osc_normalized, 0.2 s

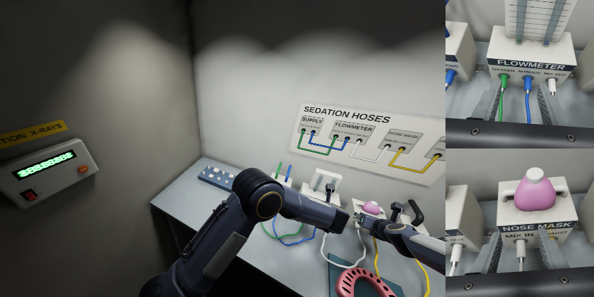R 681 -317 122, 78 0 -62, 0 -100 0, 45. L 631 -123 155, 79 0 -61, -1 -100 0, 45. Base. Camera 52 41 717, 74 41 -53, 48 -88 0

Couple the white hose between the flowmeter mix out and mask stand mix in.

[-0.126, -0.031, 0.224, 0.000, 0.000, 0.000, 0.18, -0.048, 0.030, 0.093, 0.000, 0.000, 0.000, 0.18, 0.000, 0.000, 0.000]
